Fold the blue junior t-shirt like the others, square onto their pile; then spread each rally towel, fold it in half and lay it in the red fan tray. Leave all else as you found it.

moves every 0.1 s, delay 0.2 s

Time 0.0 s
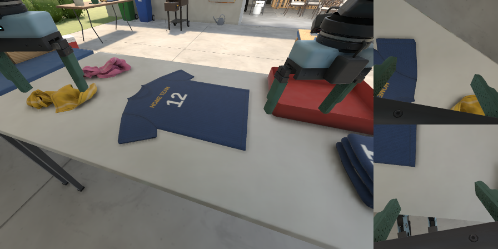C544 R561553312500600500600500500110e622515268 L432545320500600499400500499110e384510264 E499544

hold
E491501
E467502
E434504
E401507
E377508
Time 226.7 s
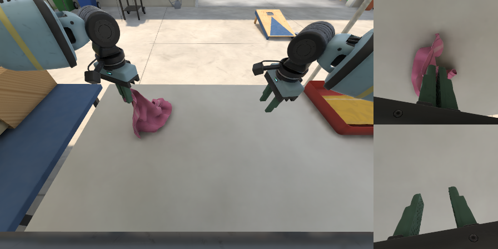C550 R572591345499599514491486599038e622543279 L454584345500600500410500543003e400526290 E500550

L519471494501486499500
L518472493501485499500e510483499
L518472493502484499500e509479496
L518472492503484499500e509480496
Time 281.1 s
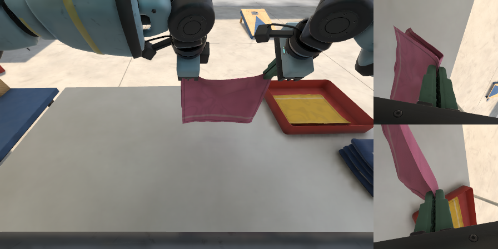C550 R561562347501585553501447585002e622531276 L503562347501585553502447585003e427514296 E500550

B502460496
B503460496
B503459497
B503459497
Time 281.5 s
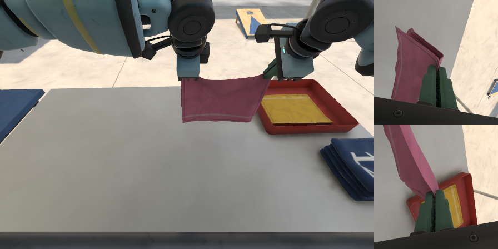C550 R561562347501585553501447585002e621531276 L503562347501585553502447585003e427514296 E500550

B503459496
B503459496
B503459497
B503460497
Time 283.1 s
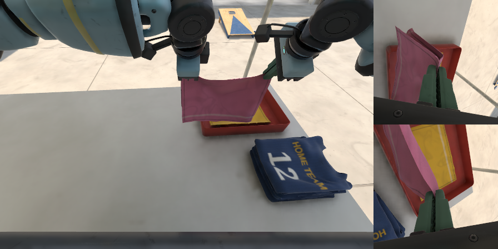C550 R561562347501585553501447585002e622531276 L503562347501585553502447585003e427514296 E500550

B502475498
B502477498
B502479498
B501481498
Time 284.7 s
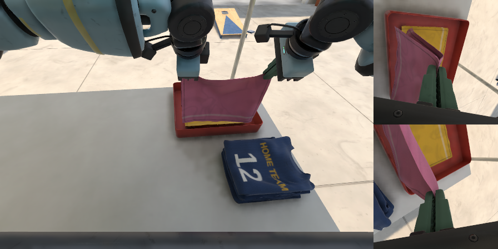C550 R561562347501585553501447585002e624531276 L503562347501585553502447585003e429514296 E500550

hold
hold
hold
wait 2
R500500503 L500500502501500500500
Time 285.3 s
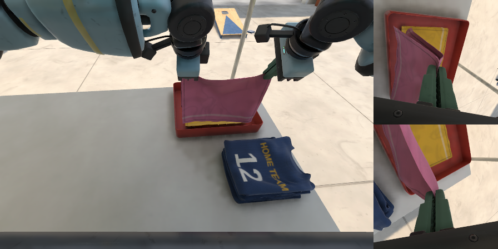C550 R561562347501585553501447585002e624531276 L503562347501585553502447585003e429514296 E500550

R501500507501500500500 L500500506
R501500512503499500500 L501500510502499500500
R501500517504499500500 L501500514504499500500
R502501523505499501500 L501501519505499500500
R502502528506498501500 L501501523506498501500
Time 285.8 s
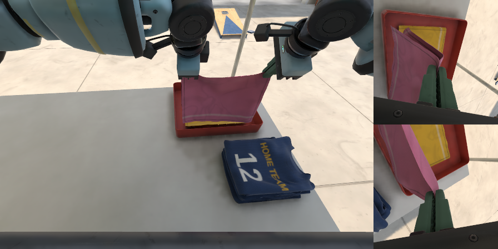C550 R562562349501584554500446584002e623532276 L504562350501584554501446584003e430514296 E500550

R502502532507498500500 L502502526507498501500
R502502533507498500500 L502502528507498500500
R501504533507498501500 L501504529507498500500e510505502
R501504533508498501500 L501504529507498500500
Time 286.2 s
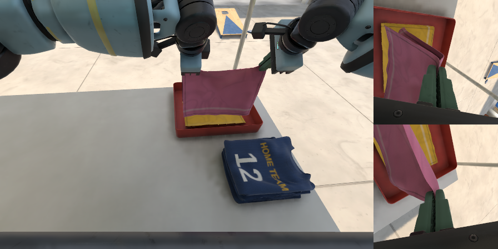C550 R563563361499579561499439579002e621534279 L504563359499579561499439579003e433516297 E500550

R501505532508498500500e492504507 L501504528507498500500
R500505532507498500500 L500505528507498500500
R499505532507498501500 L498505529508498500500
R498507531507498501500 L498507529508498500500
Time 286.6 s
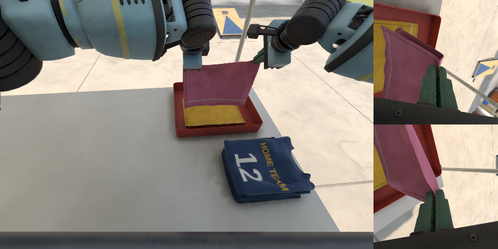C550 R563565375496573568496431573002e617537282 L505565372497573568497432573003e438520299 E500550

R498507531508499500500 L498506529508498500500
R497507531508499500500 L498507528507499501500
R497508531508500501500 L497508529507500501500
R497510530507500501500 L498510530508500500500
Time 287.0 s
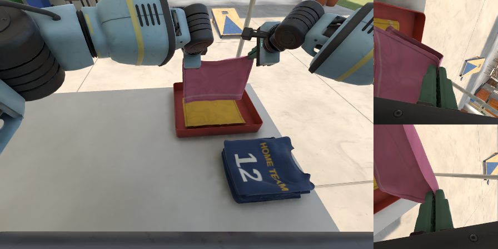C550 R563568389494566575495425565002e612540286 L504568384494565575495424565003e444525300 E500550

R497512530507500501500 L498511530508500500500e517515501
R497513529507500501500 L498512529507500501500
R497513527507500501500e481509509 L498513527507500501500
R497512526507500501500e480508509 L498513525507500500500
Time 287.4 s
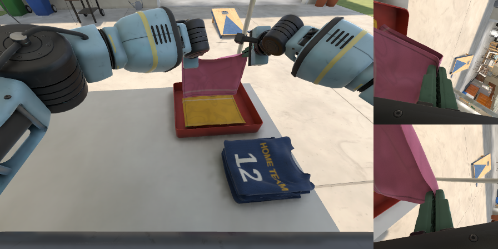C550 R562572402493558581495418557002e605545291 L503572397493557582495418557003e450532300 E500550

R498511521506500500500 L498511522506500500500
R498509516505500500500 L499509518504500500500
R499505511 L500506512503500500500
R499504507502500501500 L500504507
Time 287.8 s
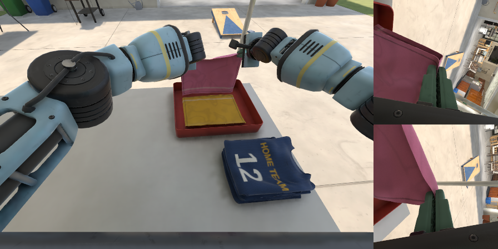C550 R561578413493550586496413550002e596548295 L502577408493550587496413549003e460540299 E500550

R499502504 L499501504502500500500
L500501501501500500500
L500500500
hold
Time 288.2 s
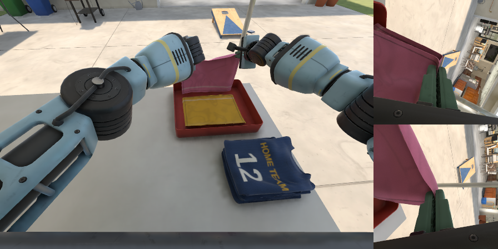C550 R560579416492547588496412547002e593550296 L502579412493547588496412547003e466545297 E500550

hold
hold
hold
hold
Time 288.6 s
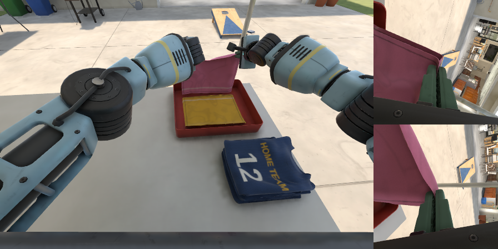C550 R560579416492547588496412547002e593550296 L502580412493547588496412547003e466545297 E500550

hold
hold
hold
hold
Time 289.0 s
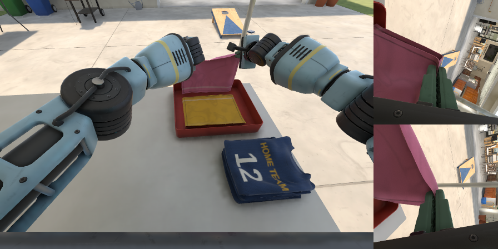C550 R560579416492547588496412547002e593550296 L502580412493547588496412547003e466545297 E500550

hold
hold
hold
hold
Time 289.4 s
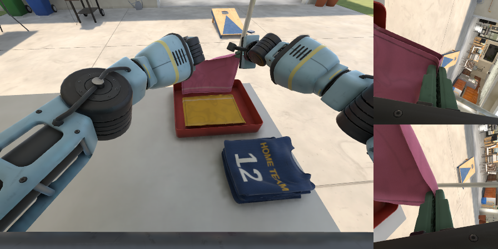C550 R560579416492547588496412547002e593550296 L502579412493547588496412547003e466545297 E500550

hold
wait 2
R500501498 L500501499
R500503497499500500500 L500503497499500500500
R501505495 L500505495498500500500
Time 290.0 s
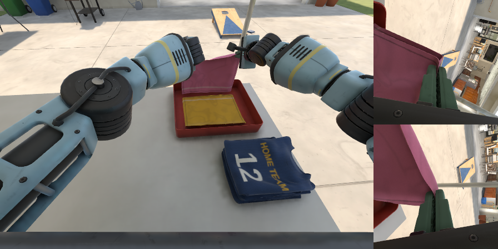C550 R560579416492547588496412547002e593550296 L502580411493547588496412547003e466545297 E500550

R501507493498500499500 L501507493498500500500
R501509490497500499500 L501509490498500500500
R500511487497500500500 L500511487497500500500
R501515485496500500500 L501514485495500499500
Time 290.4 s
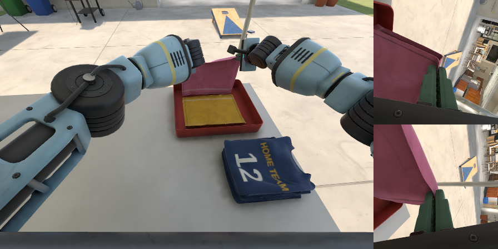C550 R561582414493549587496413549002e595551295 L502582409493549587496413549003e463544298 E500550

R502517483494500499500 L502517483494500499500
R502518482492500499500 L502518482492500500500
R501519481491500499500 L502519481491500500500e492497501
R502520480491500499500 L501520480491500499500
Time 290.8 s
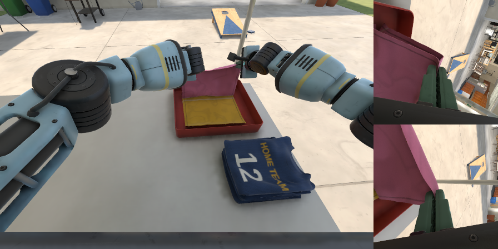C550 R561588407493555583495417555002e600552293 L503588402493555583496417555003e456543300 E500550

R502520480491500500500 L501520480491500499500
R502520480491500500500 L502520480490500499500
R501520480491500499500e506498497 L502520481491500499500
R502519480491500499500e506498497 L502520480491500499500
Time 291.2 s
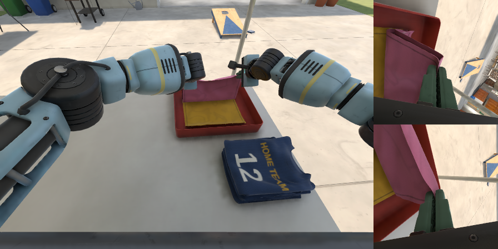C550 R562597398494566575495425566002e604554291 L503597393494566575495425566003e452543301 E500550

R502518481491500499500 L501519480491500499500
R501520480490499499500 L501519481491500500500
R501518481490499499500 L502518481490500500500
R502517481490500499500 L502518481490500499500
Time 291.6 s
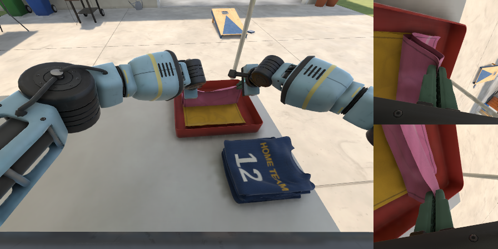C550 R563604391495574567494433574002e607554289 L504604386495574567494433574003e449545301 E500550

R502517481490500499500 L502517481489500499500
R502517481489500499500 L501517481488500499500
R502517481488500499500 L502517481488500499500
R501516481487500499500 L501516482488500499500e501504499
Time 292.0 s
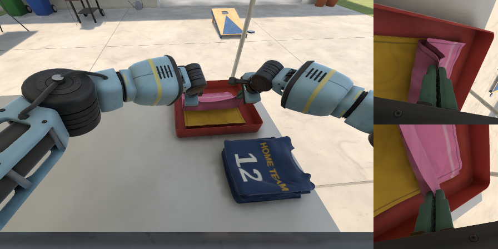C550 R563613381496584554493446584002e608555288 L505613377496585553493447584003e448547301 E500550

R501516481487500499500 L502516482488500499500
R502515482488500499500 L502515482488500499500
R502515483488500499500 L502515482488500499500
R501512484488500499500 L501512484488500499500
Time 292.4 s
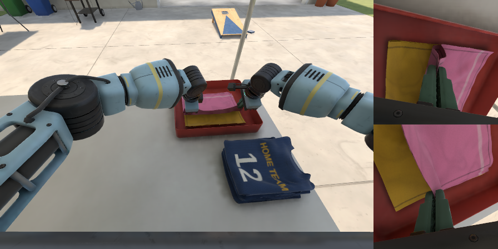C550 R564620373497593538492462592002e607556289 L505620369497593537493462592003e449550301 E500550

R501511485489500499500 L501512484489500499500
R501510487490500499500 L501510487490500499500
R501508489491500499500 L502508489491500499500
R501506492493500499500 L501506492493500499500
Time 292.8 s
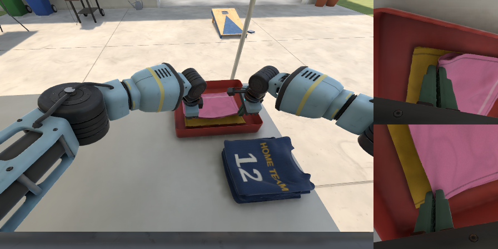C550 R564625367498597524492476597002e605558289 L506625362498597523492477597003e450554301 E500550

R500505494494500499500 L500504494495500500500
R500503496496500499500 L500503496496500500500
R500502497497500500500 L500502497
L500501498499500500500
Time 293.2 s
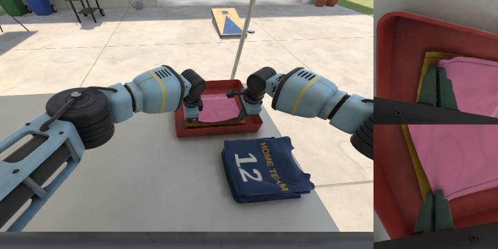C550 R565628363499599512492488599002e603559290 L506628358499599512492488599003e452556300 E500550

hold
hold
hold
R501500499500500500510 L500500499499500500510
R501500498500500500505 L500500499499500500505
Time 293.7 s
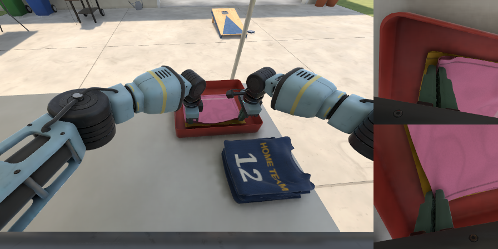C550 R565628363499599510492490599002e602559291 L506628358499599511492489599003e452556300 E500550

R500500498499500500504 L500501499499500500500
R500501498 L500501498499500500505
R500501498498500500508 L500500497498500500512
R501500497 L500500497
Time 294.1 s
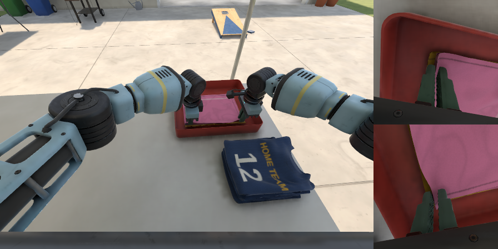C550 R565628362499600509492491599009e602559291 L506628357499600509492491599005e453557300 E500550

R500500496498500500508 L501500496498500499508
R500500495497500499500 L500500495497500499500
R500500495497500499500 L500500495497500500500
R500499495497500500500 L500500495497500500500
